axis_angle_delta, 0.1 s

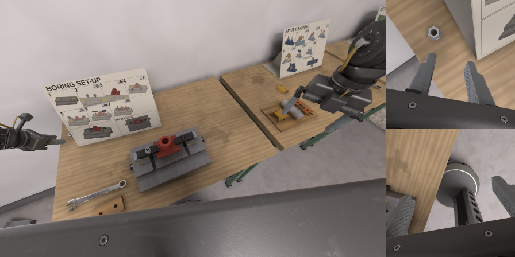R 335 -373 313, 0 0 -100, -64 -77 0, 110. L 509 577 76, 45 -14 -88, -49 -86 -12, 40. Base. Camera 121 -8 641, 55 -7 -83, -12 -99 0

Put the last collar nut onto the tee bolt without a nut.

right position: 0.0 0.0 0.0
left position: 3.6 1.1 -0.9; rotation: -0.54 -0.09 0.84 9.6
base: 0.0 0.0 0.0
